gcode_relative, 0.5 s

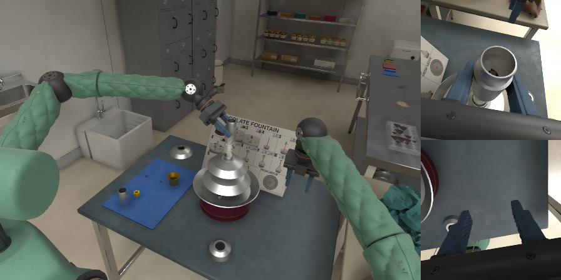R 708 -445 271, 1 0 -100, 1 -100 0, 54. L 767 -170 371, -2 -82 -58, -100 2 0, 42. Base. Camera -51 -490 885, 76 37 -54, 46 -89 3

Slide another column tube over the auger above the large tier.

T1 G91 G1 X0.3 Y-0.1 Z-0.3
T2 G91 G1 X0.2 Y0.4 Z-68.2 A0.0 B0.0 C0.0 S32.0
